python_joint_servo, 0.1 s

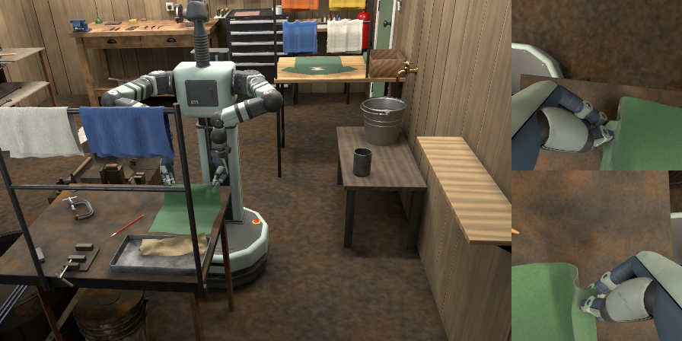R joints 94 27 72 113 68 19 139, 474 -90 811, 70 39 -60, -46 -41 -79, 0, tips 11 36 105, 17 42 105, 8 44 107, -11 38 103. L joints 94 30 72 116 69 21 140, 471 107 813, 71 -37 -60, 46 -40 79, 0, tips 12 -36 104, 18 -43 106, 2 -37 105, -11 -38 102. Torso joints 690. Base. Camera 2012 507 1724, -87 -13 -47, -12 99 -4
right.servo_j([1.634, 0.477, 1.252, 1.972, 1.188, 0.339, 2.424])
right.gripper.move(0.000)
right.move_thumb(0.011, 0.036, 0.105)
right.move_index(0.017, 0.042, 0.105)
right.move_middle(0.008, 0.044, 0.107)
right.move_ring(-0.011, 0.038, 0.103)
left.servo_j([1.633, 0.528, 1.255, 2.016, 1.203, 0.367, 2.440])
left.gripper.move(0.000)
left.move_thumb(0.012, -0.036, 0.104)
left.move_index(0.018, -0.043, 0.106)
left.move_middle(0.002, -0.037, 0.105)
left.move_ring(-0.011, -0.038, 0.102)
torso.move(0.690)
base.move(0.000, 0.000, 0.000)

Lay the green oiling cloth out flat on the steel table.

right.servo_j([1.604, 0.461, 1.233, 1.978, 1.192, 0.316, 2.457])
right.move_thumb(0.016, 0.065, 0.089)
right.move_index(0.016, 0.024, 0.097)
right.move_middle(0.004, 0.032, 0.100)
right.move_ring(-0.011, 0.039, 0.102)
left.servo_j([1.601, 0.510, 1.238, 2.021, 1.210, 0.343, 2.473])
left.move_thumb(0.017, -0.064, 0.090)
left.move_index(0.016, -0.024, 0.097)
left.move_middle(0.005, -0.030, 0.100)
left.move_ring(-0.011, -0.039, 0.102)
torso.move(0.692)
